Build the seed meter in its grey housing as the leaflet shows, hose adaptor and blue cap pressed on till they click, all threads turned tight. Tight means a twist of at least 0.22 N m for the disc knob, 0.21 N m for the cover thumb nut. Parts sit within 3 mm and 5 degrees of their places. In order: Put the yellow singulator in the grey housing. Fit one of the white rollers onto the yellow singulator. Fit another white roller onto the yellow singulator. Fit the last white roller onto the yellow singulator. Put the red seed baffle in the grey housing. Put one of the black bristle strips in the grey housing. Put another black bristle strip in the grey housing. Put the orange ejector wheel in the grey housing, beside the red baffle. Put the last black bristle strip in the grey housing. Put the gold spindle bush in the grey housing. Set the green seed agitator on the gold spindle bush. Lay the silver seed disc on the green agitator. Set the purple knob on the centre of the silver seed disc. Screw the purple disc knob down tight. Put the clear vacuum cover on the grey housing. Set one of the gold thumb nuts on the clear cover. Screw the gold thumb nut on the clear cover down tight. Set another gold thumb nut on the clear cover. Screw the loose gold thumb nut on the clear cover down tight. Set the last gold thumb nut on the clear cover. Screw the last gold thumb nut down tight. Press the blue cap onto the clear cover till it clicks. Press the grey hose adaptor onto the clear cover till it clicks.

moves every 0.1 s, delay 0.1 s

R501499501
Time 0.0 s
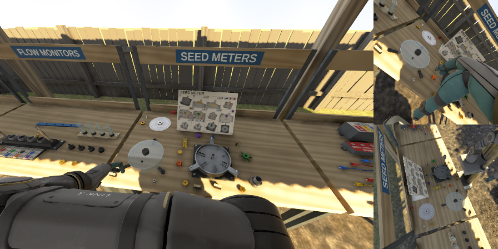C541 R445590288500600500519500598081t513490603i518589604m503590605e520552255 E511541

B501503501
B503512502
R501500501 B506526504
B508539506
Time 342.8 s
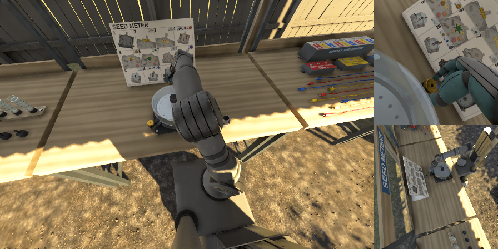C558 R480612385499600502449498586019t513517604i513561605m506537562e506550287 E490558

Rt500504500i500495500
Rt500504500i500495500
Rt500501500i500499500
Rt502517495i503483494m500500499
Rt504534485i506467483m500500497
R501500500500502500500t506544474i509458472
R501500500500512500500m500500497e489503492
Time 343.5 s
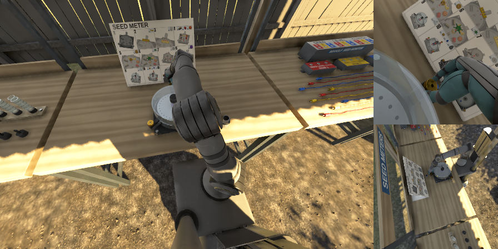C558 R480612385499600502449498586011t514523604i513555605m506537561e505550287 E490558

R500500500500523500500i509459472m500500497
R500500500500532500500i509458472
R500499501501534500500m500500497
R501499501501525500500
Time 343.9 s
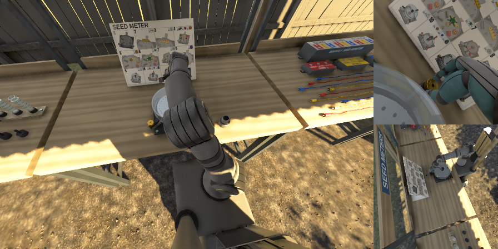C558 R480612385499600502468498595009t511524604i513556605m506537558e500552284 E490558

hold
Rt513541475m500500498
hold
hold
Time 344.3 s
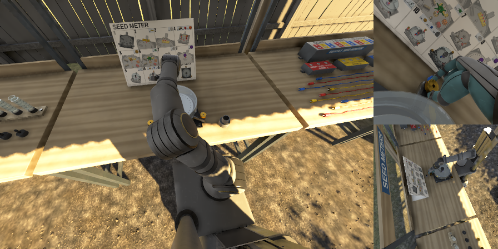C558 R479612385500600503490497599008t506525603i515555605m506537555e493556280 E490558

Rt515541475m500501498
hold
hold
Rt515541474i508459472
hold
hold
Rt516541474i508459473
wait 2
R502500501500518500500e477521496
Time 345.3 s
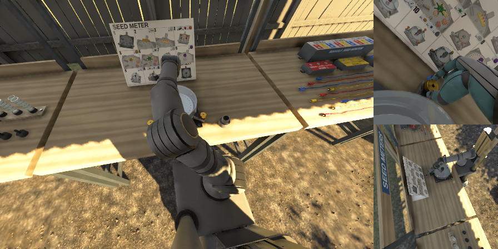C558 R479612385500600503489497599009t508525603i514555605m506538553e493556280 E490558

R502499501500534500500t516542473
R500500501500533500500
R501499501500519500500
hold
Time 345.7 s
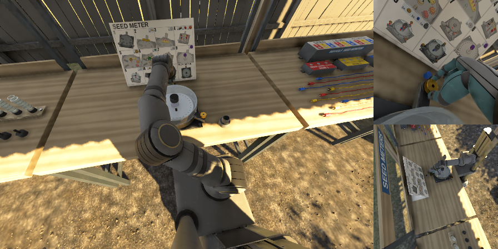C558 R479612385501600503520497598008t504525603i515555604m506538553e484566279 E490558

R502499500t521541472i508460473
hold
Rt518535481i504465480
Rt507512497i500487496
Rt500499500i500501500
Rt500499500
Rt501499500i500502500
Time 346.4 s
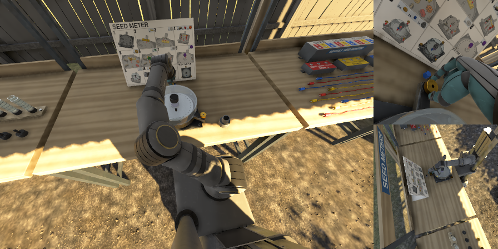C558 R479612385501600503521497598011t503524603i515556605m506538553e483566279 E490558

R502500500500501500500t501498500i500502500
Rt502493500i499505500m500500501
Rt506490501i498509500m500499505
Rt507493501i498507500m500498506
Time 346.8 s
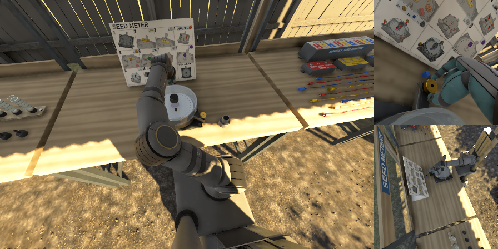C558 R480612385501600503522497597017t504520603i515560605m506538553e483566279 E490558

Rt506497501i498503500m500499506
R500498501t504500501i499498500m499500505
R499492502
R495485504500503500500
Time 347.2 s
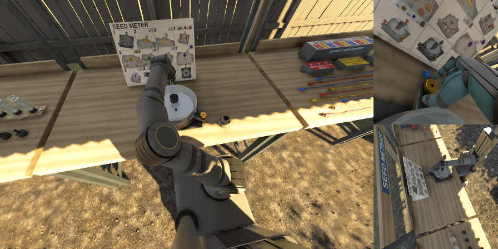C558 R480612385501600503522497597023t511515604i513564605m505536561e483566280 E490558

R482482514500510500500t501501500m500500501
R472485524500518500500t501503500i500498500
R482501534500527500500t501506500i500496500
R504518536501531500500t502519496i502482496m500500499
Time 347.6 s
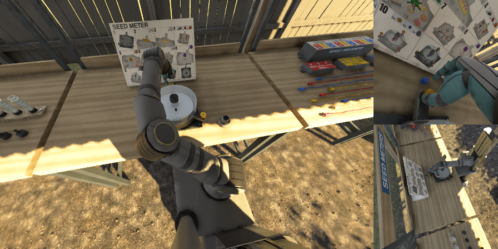C558 R473606390502600503535497594021t513516604i513562605m505536562e481574290 E490558

R525527530501528501500t500504500i500496500m500500501
R531525520501521501500t499496501i499503501
R524515510
R513507504500505500500
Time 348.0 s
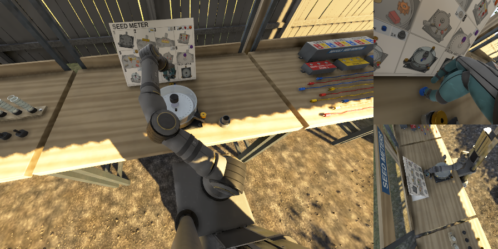C558 R479614399502600503560496580010t513524604i513556605m505536562e482581300 E490558

Rt500498500
hold
R501499500
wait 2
R500507498
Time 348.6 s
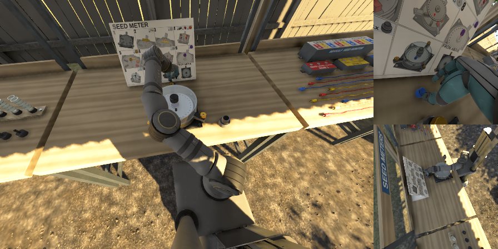C558 R482615400502600503564496577017t512518605i513560606m505536563e482582301 E490558

R500514496
R500519496
R500518498t500502500i500498500e493509495
R501514500
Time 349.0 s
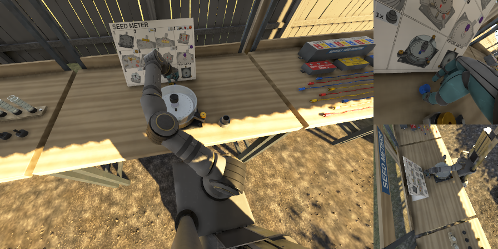C558 R481621399502600503564496577017t512518605i513560606m505536563e480583299 E490558

R501509501
R501505500
hold
hold
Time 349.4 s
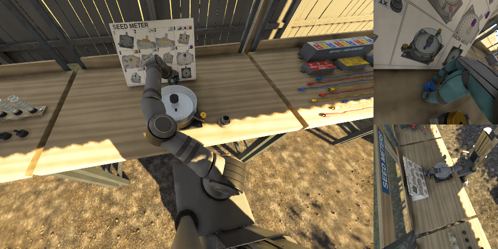C558 R481624399502600503564496577015t512520605i513559606m505536563e479585299 E490558

Rt500504500i500496500
Rt500506500i500494500
Ri500494500
Rt500506500i500494500
Rt500505500i500494500
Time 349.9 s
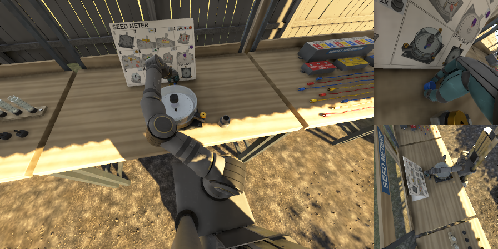C558 R481624399502600503564496577008t513525605i513554606m505536563e479585299 E490558

Rt501504499i501495499m500500499
Rt501509497i502490496m500500498
Rt502514495i503486494m500500497
Ri502487495
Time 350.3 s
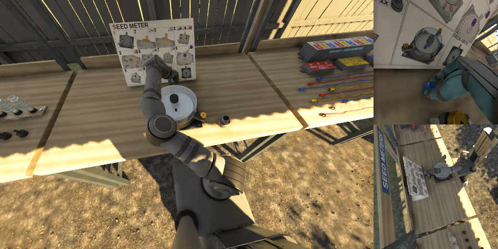C558 R481624399502600503564496577006t513526605i513551606m505536562e479585299 E490558

Rt502515495i502487496m500500497
hold
Ri502486495m500500497
hold
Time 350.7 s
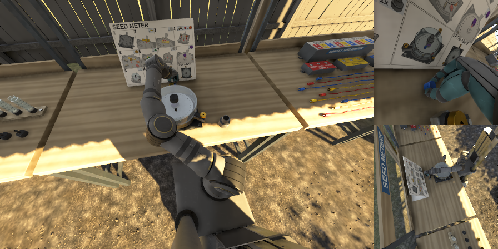C558 R481624399502600503564496577004t513527604i514551606m505536558e479585299 E490558

hold
Rm500500497e502495500
Re507485500
Re512476501
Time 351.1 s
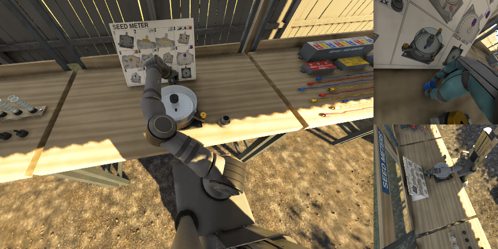C558 R481624399502600503564496577004t513527604i514551606m505536556e479585299 E490558

Rm500501498e515473502
Re517474504
Re518476505
Re519478506
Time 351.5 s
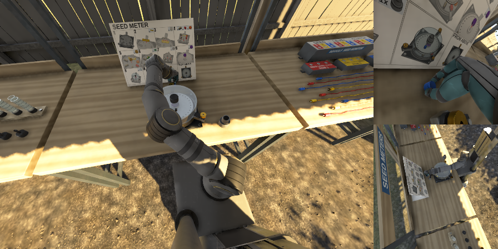C558 R481624399502600503564496577005t513527604i514551606m505537553e486575300 E490558

Re520480507
Re521482508
Re521484509
R501496500e519487508
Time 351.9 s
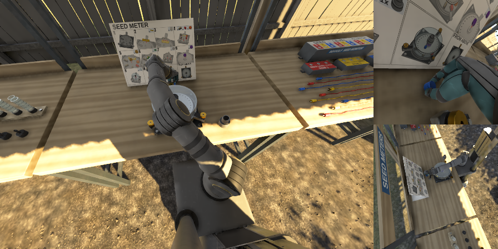C558 R481624399502600503564496577005t513527604i514551606m505538553e493568303 E490558

R500492500e514491506
R500483500
R501473499
R502462492
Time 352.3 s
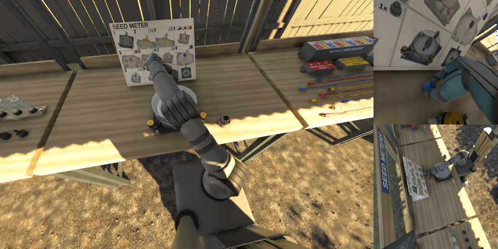C558 R481620399502600503564496577005t513527604i514551606m505538553e497565304 E490558

R504455479500501500500
R505451461500503500500
R507450442500505500500
R510453429500506500500
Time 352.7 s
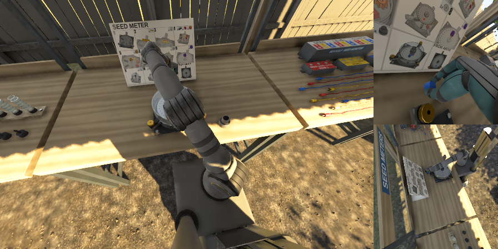C558 R482605391502600503565496576005t513527604i514551606m505538553e501556294 E490558

R511458421499506500500
R511469420499506500500
R511480420499507500500
R511494422499507499500t503514496
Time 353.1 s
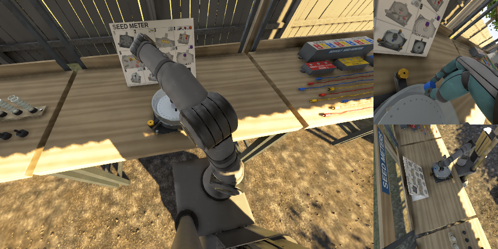C558 R485592368502600503570496572005t513527604i514551606m505538553e512546281 E490558

R510507424499506499500
R509515435499505499500
R507517451499504500500
R505513471499503500500
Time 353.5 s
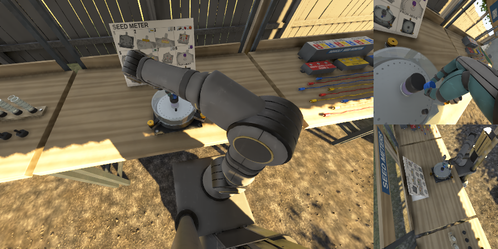C558 R488593342502600503574496567005t513527605i514551605m505538553e532541274 E490558

R502508486
hold
hold
hold
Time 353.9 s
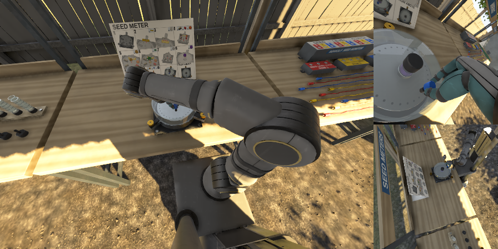C558 R489596334502600503576496565005t513527605i514551605m505538553e537541274 E490558

hold
R501503501
R502507501
R502508501499500500500
R501507501
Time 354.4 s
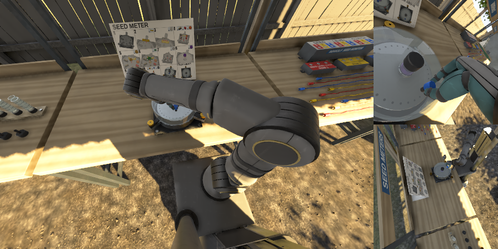C558 R489598334503600502576496565005t513527605i514551605m505538553e536541274 E490558

R500506500
R500506500
R501505500
R501502501
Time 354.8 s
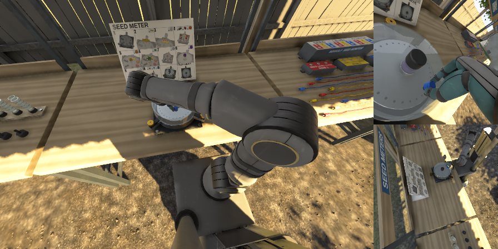C558 R489600334503600502576497565005t514527605i514551605m505538553e536541274 E490558

hold
hold
R501502501t503526489i504476489m500500501
R501505501t506539477i508464476
